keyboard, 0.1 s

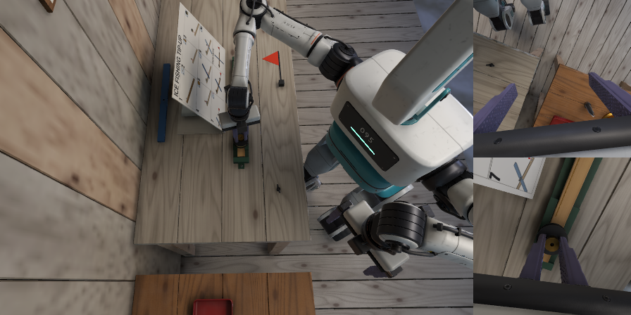R -24 1009 499, 0 100 0, 97 0 24, 23. L 242 752 84, 0 100 0, 52 0 -86, 128. Base. Camera 1074, -4 92 38, 100 4 0

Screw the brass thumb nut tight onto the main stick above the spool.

R> z11
